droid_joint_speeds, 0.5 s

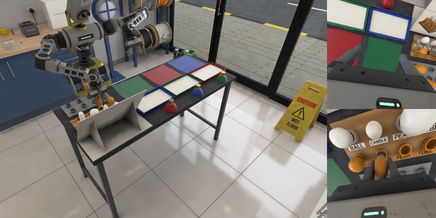R joints 93 31 -110 85 -86 72 -128, 495 -153 87, 0 0 -100, 1 -100 0, 34. L joints 131 62 -119 131 82 -73 69, 419 230 265, 48 0 -88, 1 -100 0, 110. Torso joints 423. Base. Camera 1624 -572 967, -58 50 -64, 65 76 0

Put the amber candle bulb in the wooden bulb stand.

[-0.03, -0.01, -0.01, -0.02, -0.01, -0.02, -0.01, 0.74, 0.00, 0.00, 0.00, 0.00, 0.00, 0.00, 0.00, 0.00, 0.000, 0.000, 0.000, 0.000]
